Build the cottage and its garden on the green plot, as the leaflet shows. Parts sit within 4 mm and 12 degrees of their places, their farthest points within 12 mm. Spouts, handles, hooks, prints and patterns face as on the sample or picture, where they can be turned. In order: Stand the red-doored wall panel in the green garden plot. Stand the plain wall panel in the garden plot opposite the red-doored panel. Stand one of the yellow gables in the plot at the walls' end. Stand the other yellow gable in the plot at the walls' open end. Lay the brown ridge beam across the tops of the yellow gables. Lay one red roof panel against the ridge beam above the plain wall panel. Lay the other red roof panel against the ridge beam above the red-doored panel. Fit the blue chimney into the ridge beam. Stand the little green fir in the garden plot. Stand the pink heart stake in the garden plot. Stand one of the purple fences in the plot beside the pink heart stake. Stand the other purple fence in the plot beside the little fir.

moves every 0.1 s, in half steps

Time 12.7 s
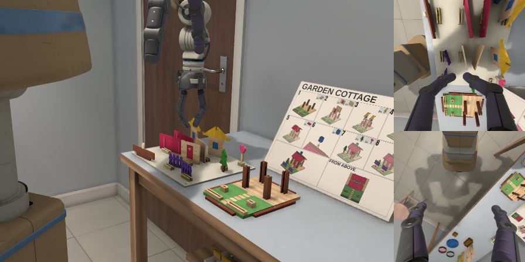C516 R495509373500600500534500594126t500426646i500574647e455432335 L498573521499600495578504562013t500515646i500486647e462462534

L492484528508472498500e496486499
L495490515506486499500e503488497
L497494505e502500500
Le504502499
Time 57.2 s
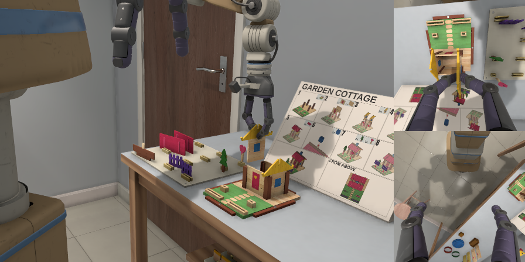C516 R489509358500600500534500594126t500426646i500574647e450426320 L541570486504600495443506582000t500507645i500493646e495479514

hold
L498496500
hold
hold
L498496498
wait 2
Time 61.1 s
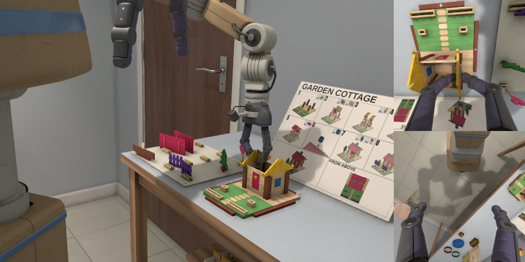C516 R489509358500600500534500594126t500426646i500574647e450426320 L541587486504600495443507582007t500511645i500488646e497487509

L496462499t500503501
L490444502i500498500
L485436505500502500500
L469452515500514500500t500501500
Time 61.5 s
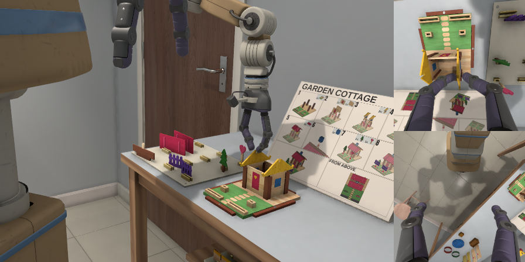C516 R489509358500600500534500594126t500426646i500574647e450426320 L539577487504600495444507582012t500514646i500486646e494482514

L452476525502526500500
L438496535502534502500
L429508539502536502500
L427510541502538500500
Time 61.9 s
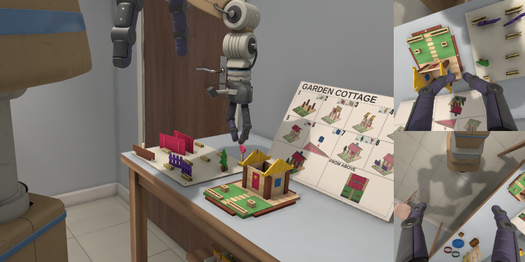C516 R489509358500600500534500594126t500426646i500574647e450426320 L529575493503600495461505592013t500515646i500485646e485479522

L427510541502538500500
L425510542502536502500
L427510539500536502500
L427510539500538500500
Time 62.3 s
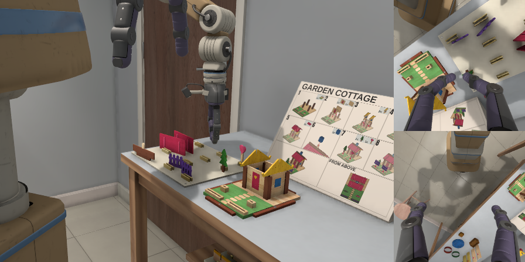C516 R489509358500600500534500594126t500426646i500574647e450426320 L512578503502600496491504600013t500515646i500485646e474476530

L427510541502538500500
L427510541502536500500
Re501500506 L429510541502536500500e455484516
L429510539502536500500
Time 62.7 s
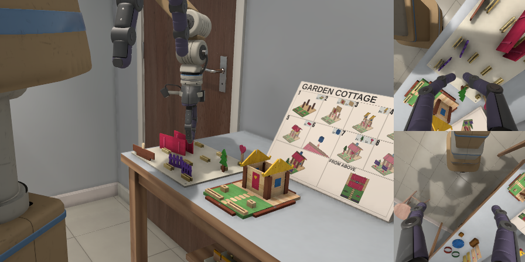C516 R489509358500600500534500594126t500426646i500574647e450426320 L496581513501600497520503598013t500515646i500485646e463471534

L427510539502536500500
L427510541502536502500
L427510541502538500500
L425510542502538500500
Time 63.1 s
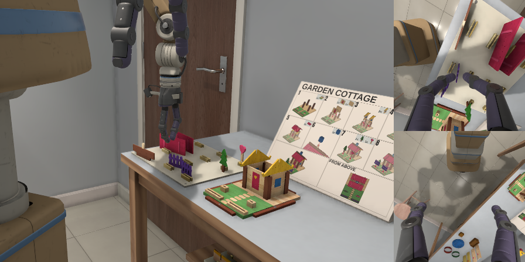C516 R489509358500600500534500594126t500426646i500574647e450426321 L481584522500600498546501589013t500515646i500485646e455466536

L427510541502536500500e472488502
L429510541502536500500
L434508535502534500500
L447506528502526500500
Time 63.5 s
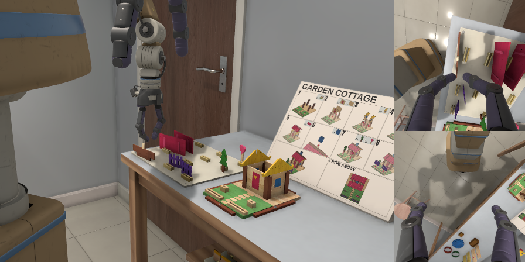C516 R489509358500600500534500594126t500426646i500574647e450427321 L466587531500600500568500574013t500515646i500485646e449463536

L464504521502520500500
L479500509
hold
L498498498500500500500
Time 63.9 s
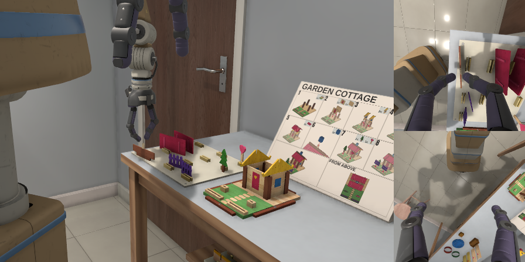C516 R489509358500600500534500594126t500426646i500574647e450427321 L461588533500600500574500567013t500515646i500485646e449462536

hold
hold
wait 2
L500506500
L502514502
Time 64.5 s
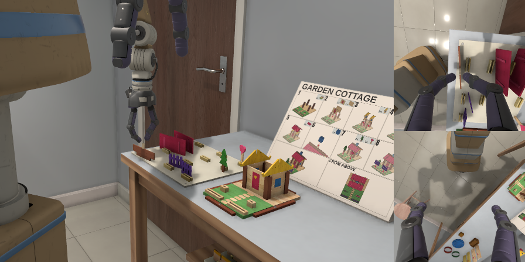C516 R489509358500600500534500594126t500426646i500574647e450427321 L462589534500600500574500567013t500515646i500485646e450463536

L500522502
L498528500e538526495
L498528498e546528494
L498528498e539528493
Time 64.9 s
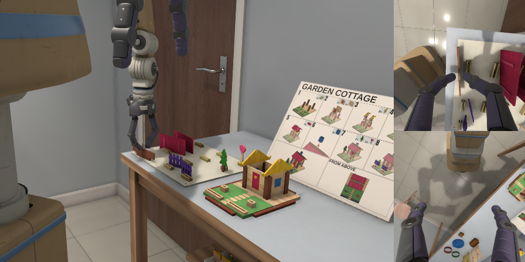C516 R489509358500600500534500594126t500426646i500574647e450427321 L462595534500600500574500567013t500515646i500485646e457468535

L498524498e531528493
L495520497
L498508498
L498500498t500501501
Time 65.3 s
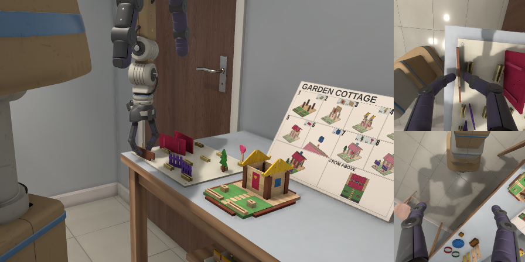C516 R489509358500600500534500594126t500426646i500574647e450427321 L462599534500600501574500567012t500514645i500485646e461472535

hold
hold
Lt500497501i500504501
Lt500496501
Li500505500
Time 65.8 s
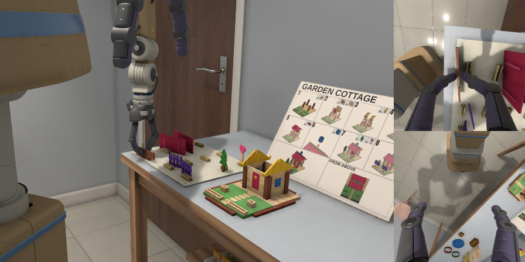C516 R489509358500600500534500594126t500426646i500574647e450427321 L462599534500600501574499567009t500513646i500487647e461472535

Lt500495500i500506500
Lt500494500i500506500
Li500506500
Lt500495498i500508497
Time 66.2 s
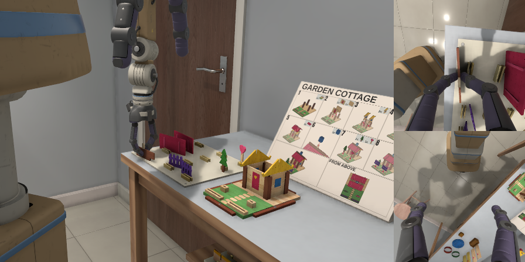C516 R489509359500600500534500594126t500426646i500574647e450427321 L462600534500600500574500567001t500509647i500492648e461473534

Lt500485492i500523487
Lt500476485i500536475
Lt500473483i500539471
Lt500473483i500539471
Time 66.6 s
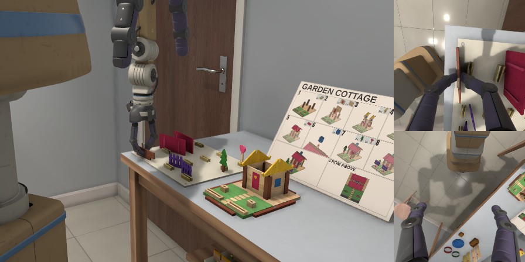C516 R489509358500600500534500594126t500426646i500574647e450427321 L462600534500600500574500567000t500507646i500493647e461473534

L500490498
L501476496
L514462489e486466501
L532450476
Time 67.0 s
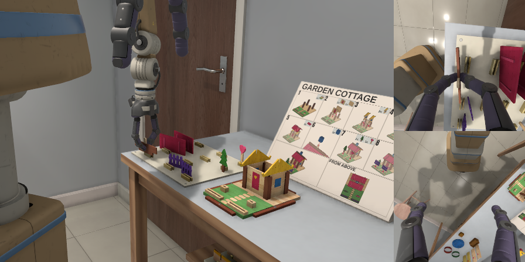C516 R489509358500600500534500594126t500426646i500574647e450427321 L464594532500600501574500567000t500507645i500493647e459468535

L549452464500502500500
L567460454498504500500
L574470448498504502500
L578476445498504502500
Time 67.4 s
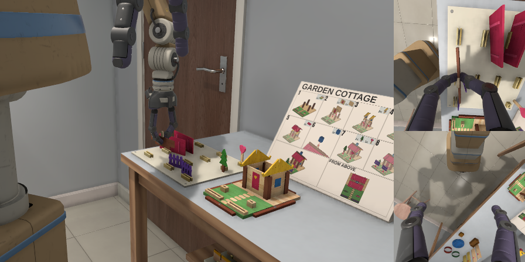C516 R489509358500600500534500594126t500426646i500574647e450427321 L480586522499600500576501565000t500507645i500493647e458465535

L578480445498504502500
L578480445498504502500
L578480447
L578480445500504500500
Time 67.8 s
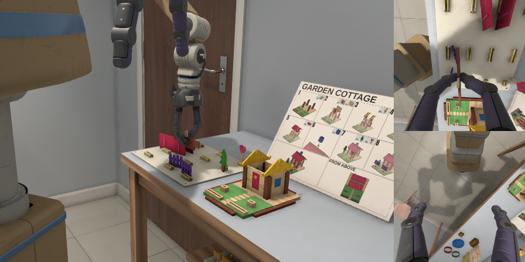C516 R489509358500600500534500594126t500426646i500574647e450427321 L495583512498600499577502564000t500507645i500493647e466471533

L578482445498504500500
L578482445498504502500
L580480445500504502500
L580480445500504500500
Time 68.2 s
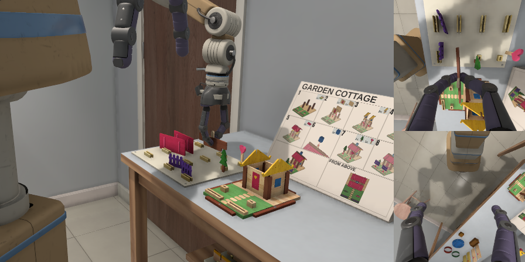C516 R489509358500600500534500594126t500426646i500574647e450427321 L513579500497600498579504561000t500507645i500493647e478480527

L576480446500504500500e569526450
L577480443500504502500e571520441
L580480445500504500500e571516435
L576482446498504500500e566508432
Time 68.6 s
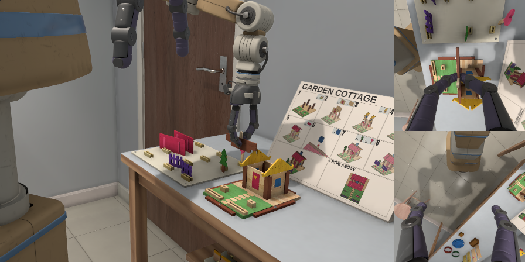C516 R490509358500600500534500594126t500426646i500574647e450427321 L533575487495600497581506558000t500507645i500493647e492485515

L565484452500504500500e562498431
L553486461500504500500e551488437
L542488470e543484445
L532492478e529488456
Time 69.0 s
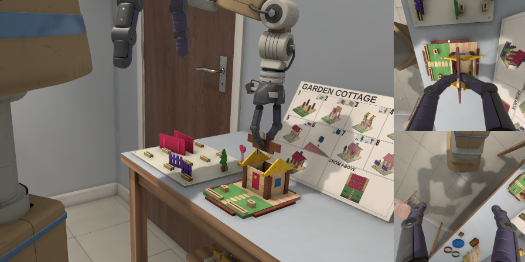C516 R490509358500600500534500594126t500426646i500574647e450427321 L545573479495600496582507557000t500507645i500493647e503482502

L517496486e522494468
L505496493
hold
hold
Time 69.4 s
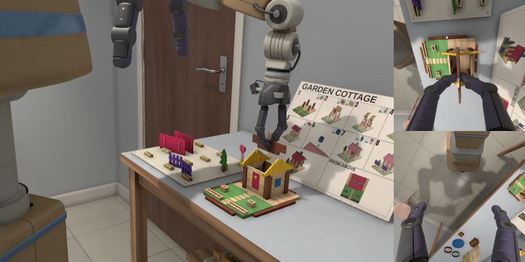C516 R489509358500600500534500594126t500426646i500574647e450427321 L547573478495600496582506557000t500507645i500493647e505481499

hold
hold
L496500499502500498500
L495506497t500474484i500540470
L495510497
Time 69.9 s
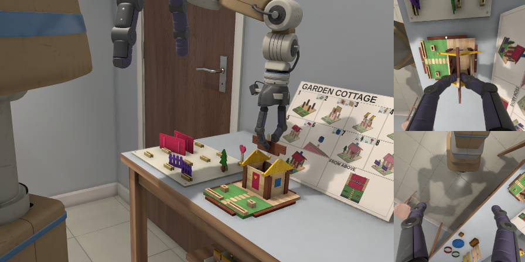C516 R489509358500600500534500594126t500426646i500574647e450427321 L547574478496600497582505557000t500507645i500493647e505482499

L496510499
L496510499
L498512498
L496512499
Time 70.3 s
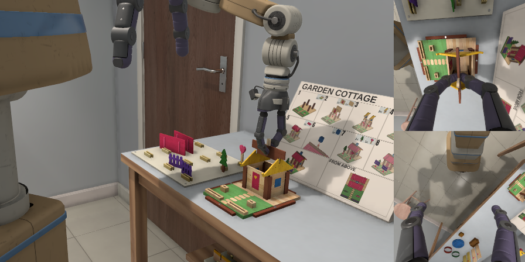C516 R489509358500600500534500594126t500426646i500574647e450427321 L547577478496600497582505557000t500507645i500493647e505483498

L496510499
hold
hold
hold
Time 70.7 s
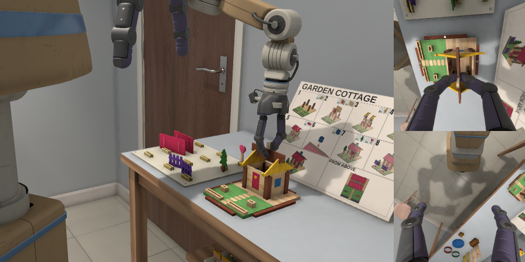C516 R489509358500600500534500594126t500426646i500574647e450427321 L547579478496600497582505557000t500507645i500493647e505484498

L496504501
L496510501
L498512498
L498510498
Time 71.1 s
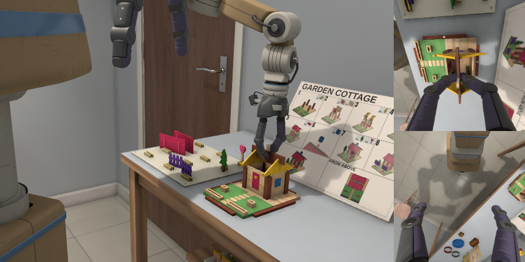C516 R489509358500600500534500594126t500426646i500574647e450427321 L547581478496600497582505557000t500506645i500493646e505485497

L496510499
hold
hold
L496514499
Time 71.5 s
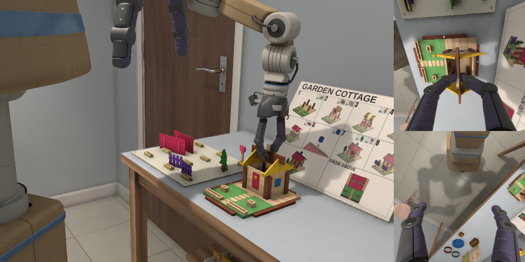C516 R489509358500600500534500594126t500426646i500574647e450427321 L547581478496600497582505557000t500506645i500493646e505485497

L496518499t500474484i500539472
L496518499502500500500
hold
hold
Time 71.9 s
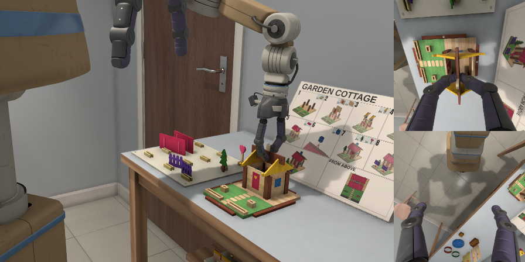C516 R489509358500600500534500594126t500426646i500574647e450427321 L547581478497600497582504557000t500506645i500492646e506486497

L494508499t500481489i500532481
L494502499t500493497i500512495
L496502499t500501500i500499500
Lt500503500i500497500
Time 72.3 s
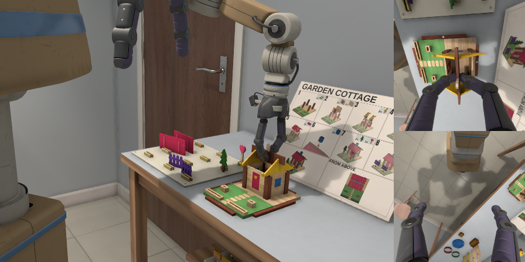C516 R490509358499600500534501594126t500426646i500574647e450427321 L547581478496600497582505557000t500507645i500490647e505485497

L493500497t500505500i500496500
Lt500507500i500496499
Lt500506501
Lt500503501i500498500
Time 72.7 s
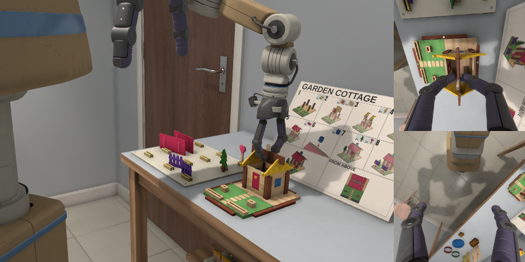C516 R489509358500600500534500594126t500426646i500574647e450427321 L547582478496600498582505557011t500514645i500486646e505486497

hold
L496488501t500513500i500487500
L493474504t500525500i500476500
L484468512500498500500t500534500i500465500
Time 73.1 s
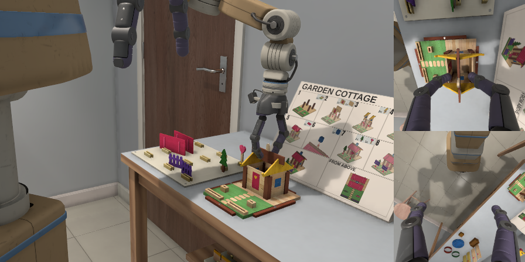C516 R490509358500600500534500594126t500426646i500574647e450427321 L546578479496600498582504557043t500531646i500472647e505484499

L475470524500496500500t500538500i500461500
L468478530501488504500t500534501i500462500
L468486530499476506500t500522500i500474499
L470492529500468508500i500486499
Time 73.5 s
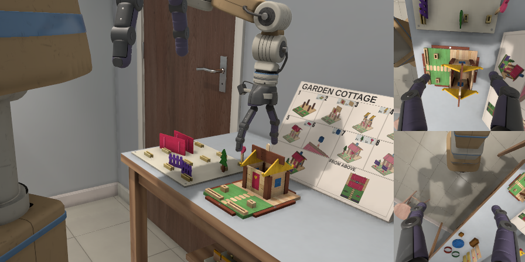C516 R489509358500600500534500594126t500426646i500574647e450427321 L541575485494600497576506565119t500568647i500432647e501482506

L470496531502466510500t500506499
L465500537502466510500
L462502539502466508500
L458504542502466508500t500499500
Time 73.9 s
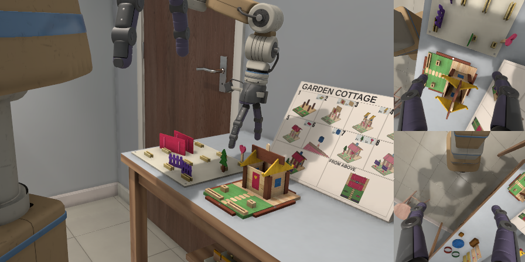C516 R490509358500600500534500594126t500426646i500574647e450427321 L534575493489599496556510582126t500574646i500428647e497482511

L457506545502466508500t500499500
L455506547502466508500
L455506547502466508500
L455506547500466508500
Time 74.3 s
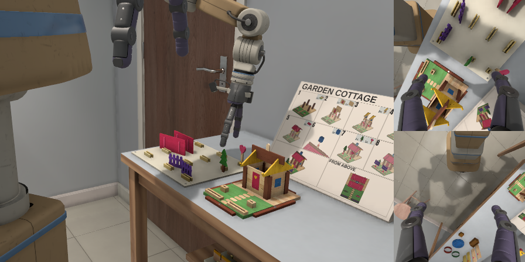C516 R489509358500600500534500594126t500426646i500574647e450427321 L524578504483598493529511595126t500573646i500428647e490482517

L455506547500466510500
L457506547502466510500
L455508547502464508500
L453508548502464508500
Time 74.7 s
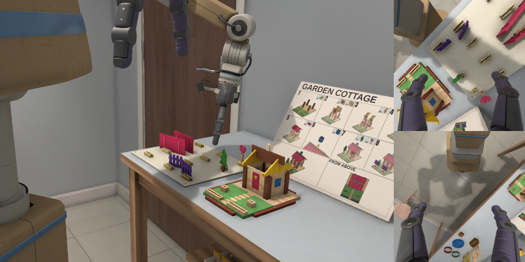C516 R490509358500600500534500594126t500426646i500574647e450427321 L514580515479597489502512599126t500573646i500428647e485482522

L455506547502466508500
L455506547502466508500
L455506545502466508500
L455506547502466508500
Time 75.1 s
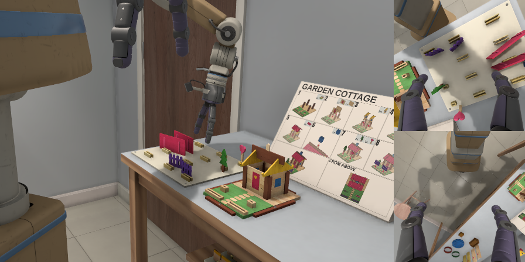C516 R489509358500600500534500594126t500426646i500574647e450427321 L506582524477596485479510597126t500573646i500428647e480481526

L457506547502466508500
L455506547502466508500
L455506547502466508500
L455506547502466508500
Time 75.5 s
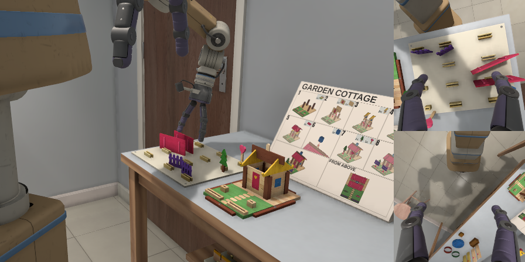C516 R489509358500600500534500594126t500426646i500574647e450427321 L496584536476595479451507587126t500573646i500428647e477482527

L453506548502466508500
L455506545502466508500
L455506545502466508500e503526495
L460506540502470508500e505526493
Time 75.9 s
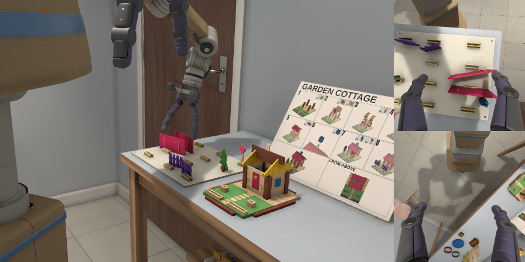C516 R489509358500600500534500594126t500426646i500574647e450427321 L487586546476593473430502572126t500573646i500428647e476486527

L468504532501476506500e502526491
L477500517501486504500e503522493
L487498507502494502500e501512496
hold
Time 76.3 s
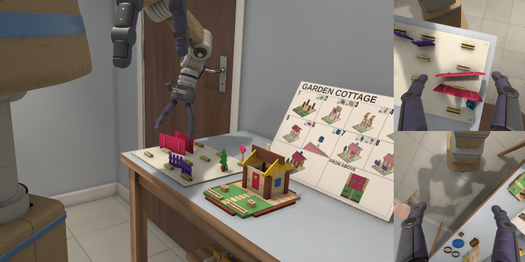C516 R489509358500600500534500594126t500426646i500574647e450427321 L484587550476593472424500564126t500573646i500428647e476489526

hold
hold
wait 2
L495496495
hold
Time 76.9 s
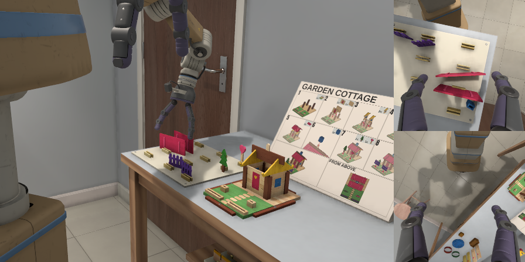C516 R489509358500600500534500594126t500426646i500574647e450427321 L484587550476593472424500565126t500573646i500428647e476488527

hold
L495496497
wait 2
L493506497
L493514497
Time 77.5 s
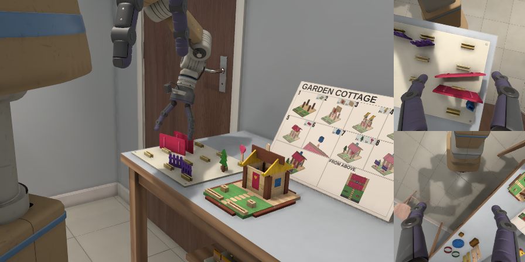C516 R489509358500600500534500594126t500426646i500574647e450427321 L484588550476593472424500565126t500573646i500428647e476489527

L493522497
L495526495
L495528497
L495526497
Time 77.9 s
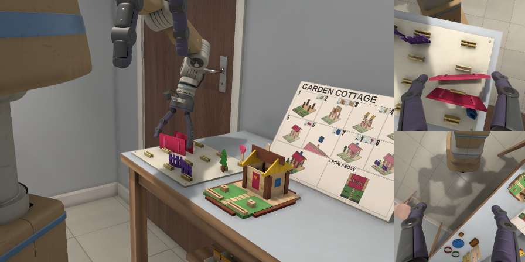C516 R489509358500600500534500594126t500426646i500574647e450427321 L483595550476593472424500565126t500573646i500428647e477495524

L497522497
L498516498
L498508498
hold
